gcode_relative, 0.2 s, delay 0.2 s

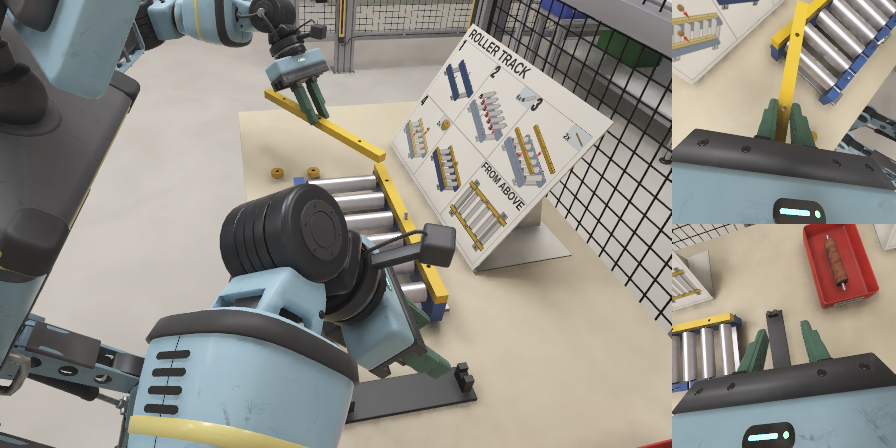R 555 -205 175, 64 7 -76, 11 -99 0, 46. L 489 373 122, 39 -51 -77, -80 -61 0, 18. Base. Camera 425 -473 564, 10 76 -65, 99 -10 4

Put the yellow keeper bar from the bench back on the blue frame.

T2 G91 G1 X-5.3 Y-48.3 Z0.5 A-0.3 B0.2 C-5.5 S10.0
